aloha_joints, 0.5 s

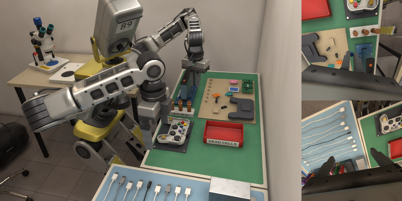R joints 158 60 -131 105 -56 103 -143, 354 -317 247, 0 0 -100, 0 100 0, 110. L joints 123 48 -103 123 -65 89 -32, 338 162 137, 0 1 -100, -97 24 0, 12. Torso joints 278. Base. Camera 607 -848 738, -37 75 -54, 92 39 -9
[2.149, 0.831, -1.801, 2.142, -1.139, 1.550, -0.558, 0.11, 2.760, 1.044, -2.284, 1.830, -0.978, 1.805, -2.491, 1.00, 0.278, 0.000, 0.000, 0.000]

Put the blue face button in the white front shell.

[2.091, 0.334, -1.787, 1.981, -1.125, 1.360, -0.106, 0.07, 2.761, 1.042, -2.283, 1.826, -0.975, 1.807, -2.492, 1.00, 0.277, 0.000, 0.000, 0.000]
